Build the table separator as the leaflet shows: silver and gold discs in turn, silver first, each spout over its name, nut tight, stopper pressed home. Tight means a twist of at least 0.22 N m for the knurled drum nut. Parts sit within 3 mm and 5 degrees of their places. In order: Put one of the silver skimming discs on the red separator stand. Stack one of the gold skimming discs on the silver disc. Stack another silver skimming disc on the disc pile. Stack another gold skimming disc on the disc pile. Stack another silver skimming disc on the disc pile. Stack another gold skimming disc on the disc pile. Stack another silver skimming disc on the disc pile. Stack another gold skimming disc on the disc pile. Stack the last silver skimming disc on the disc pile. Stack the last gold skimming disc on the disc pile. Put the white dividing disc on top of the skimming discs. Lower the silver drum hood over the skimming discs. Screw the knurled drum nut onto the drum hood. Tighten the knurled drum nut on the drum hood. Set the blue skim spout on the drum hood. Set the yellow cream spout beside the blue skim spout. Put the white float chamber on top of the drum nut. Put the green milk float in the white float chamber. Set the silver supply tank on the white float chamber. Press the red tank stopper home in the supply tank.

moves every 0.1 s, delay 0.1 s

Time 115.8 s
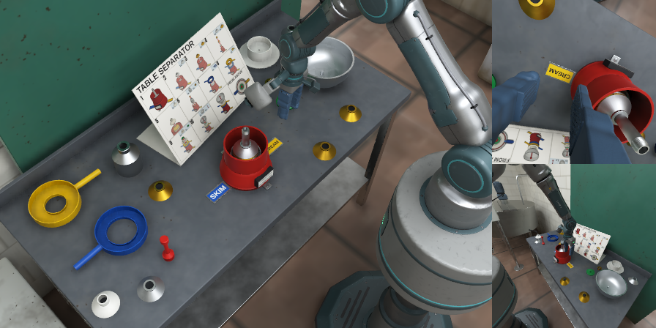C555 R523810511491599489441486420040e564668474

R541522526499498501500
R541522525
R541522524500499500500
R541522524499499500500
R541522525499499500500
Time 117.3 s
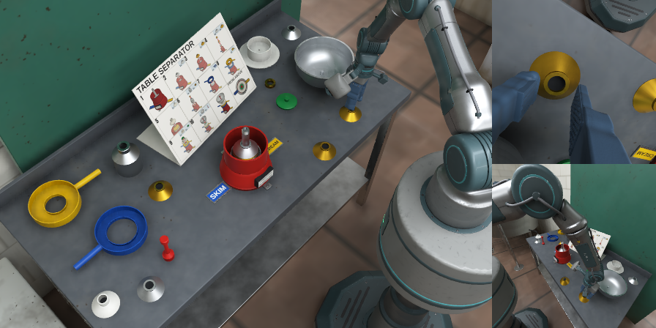C555 R579843548488598483447479418040e597699509

hold
R501500499
R501507499500502500500
R500514499500503500500
R500514499500502500500
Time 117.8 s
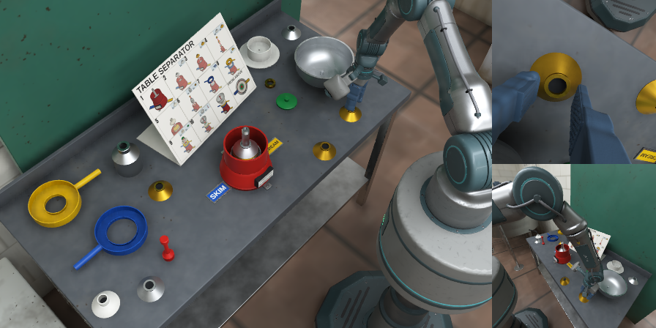C555 R580845548488598483445479419040e597700510

R500510499500501500500
R501504500
R502500501
R502498501
hold
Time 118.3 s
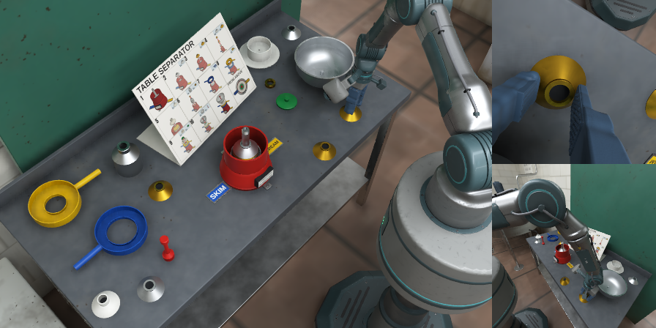C555 R580849548488598483444479420040e597705511

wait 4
R500498498
hold
hold
R500499499
hold
R500499498500499500500
R501499498500491500500
R503499498500485500500
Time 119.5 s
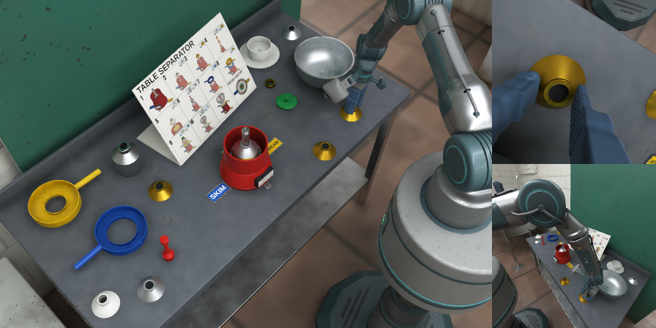C555 R580849548488598483444479420040e597705511

R503499500501489500500
R502499501
R502498500500499500500
hold
hold
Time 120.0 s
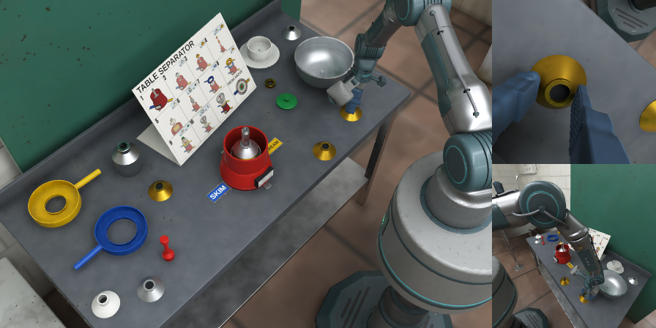C555 R581850549491598482457479412040e597705511

R500499499
R500499499500501500495
R499499499500505500500
R499500499500510500500
R499500500500513500500
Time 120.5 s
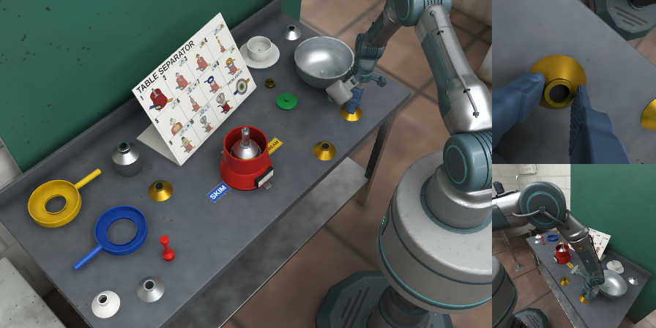C555 R580850549490598482452479415035e597706511

R499500500500512500500
R499500499500508500500
R500500498
hold
R500500498500500500492
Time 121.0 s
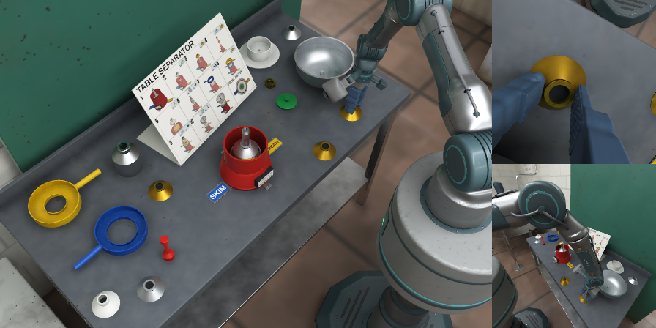C555 R580850549488598483440479422035e597705512

hold
hold
hold
R500500498
R500497498
R499492497500500501506
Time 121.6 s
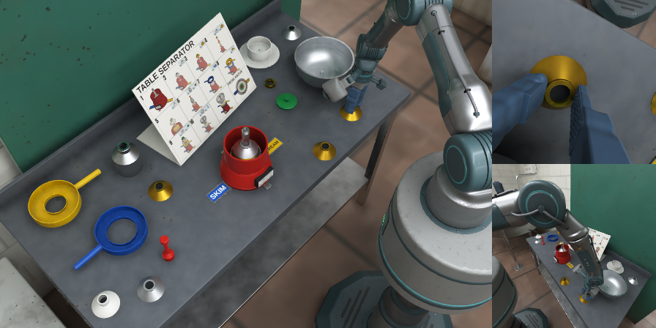C555 R580850549488598484440480422032e597705511

R494482494
R487475490
R474472483
R464473476
R459473472
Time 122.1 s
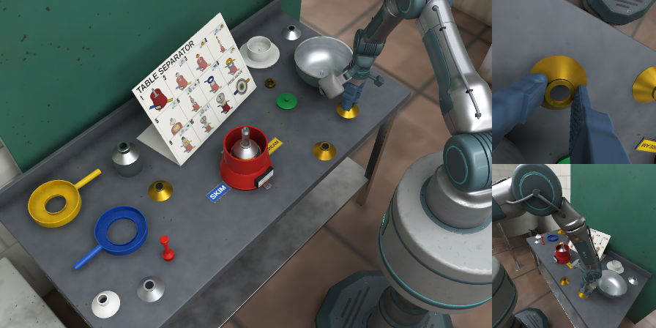C555 R574841545487598484440480422032e594696508

R459472471
R460472472
R460472473
R459472473
R459472472
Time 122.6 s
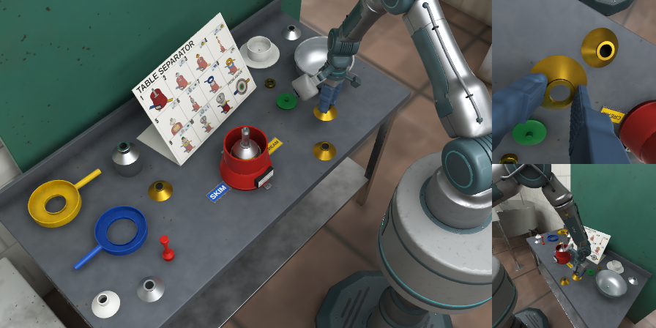C555 R552827531488598484440480422032e580682496

R459471472
R460471472
R460471472
R460470473
R460469473
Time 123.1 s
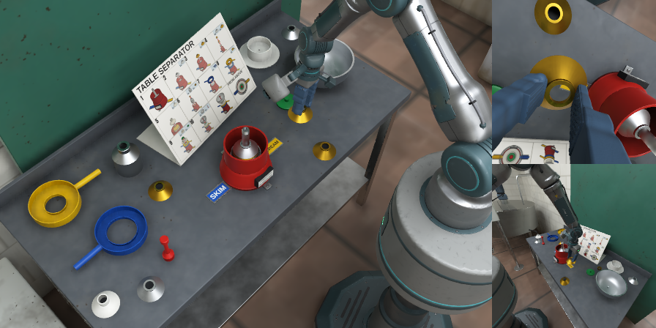C555 R530812517488598484440480422032e569671482

R461469473
R461469473
R460470473
R459475471
R458481471
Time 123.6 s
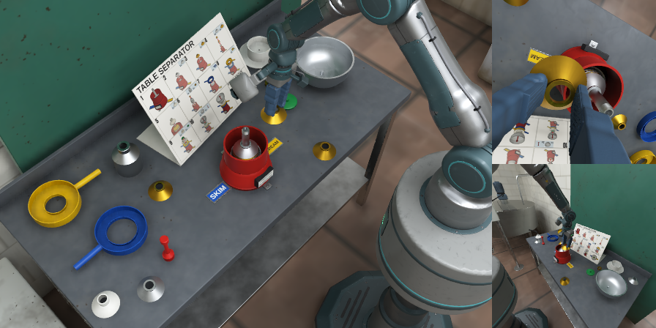C555 R508796503488598484440480422032e563664468

R462498474
R469514479
R481524487
R493524494
R500515499
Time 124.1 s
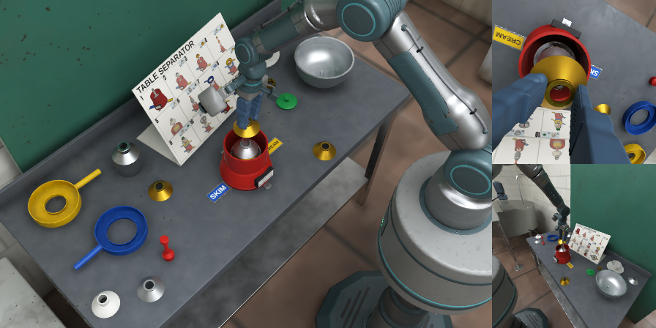C555 R490798491489598484440480422032e553668461

hold
hold
hold
R501499499
hold
hold
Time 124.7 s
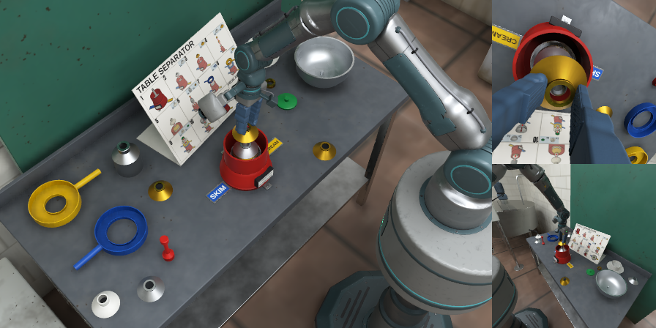C555 R490802491488598484440480422032e551670462

R501499500
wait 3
R502504499
R502510500501500500500
R502516500
R501520499501500499500
R501526499504500497500
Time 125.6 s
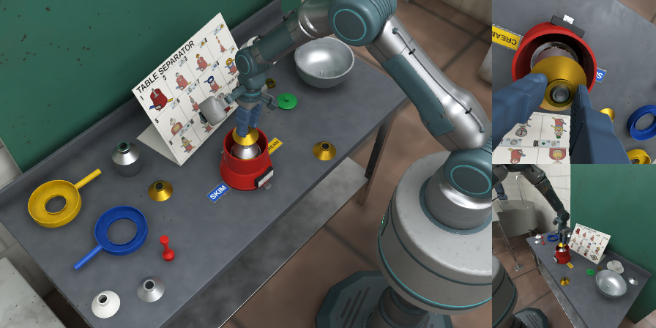C555 R490806491488598485440480422032e550673463

R501528499506500496500
R501524499506500496500
R501516499504500498510
R501507499502500499508
hold
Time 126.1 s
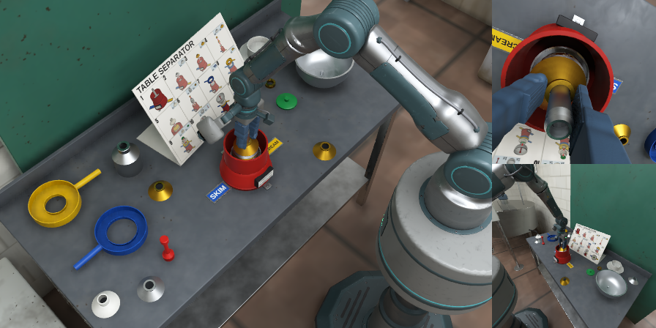C555 R490820491494600492440490421034e544681463

hold
hold
hold
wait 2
R500490498
R499479497
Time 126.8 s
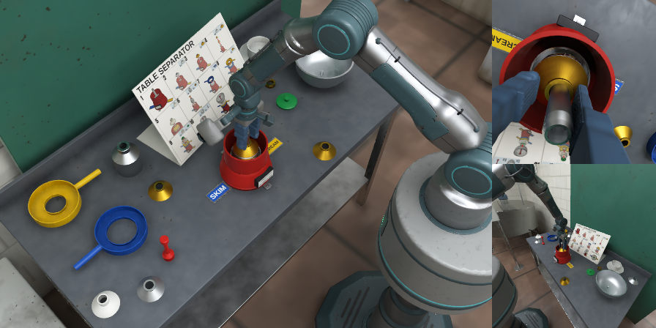C555 R490820491494600493440491421040e543681463

R499466497
R500459498
R500456499
R500458499
R500464499
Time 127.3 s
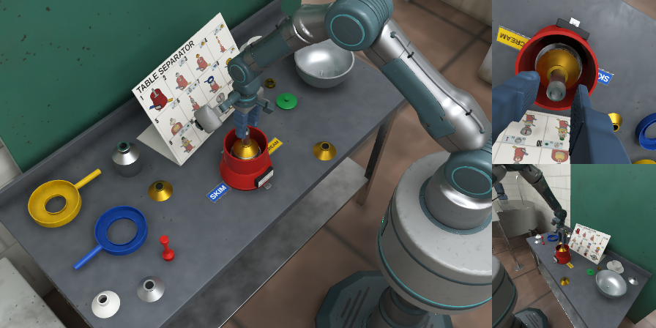C555 R489803490494600493440491421040e549670459

R501473499
R501485500
hold
hold
hold
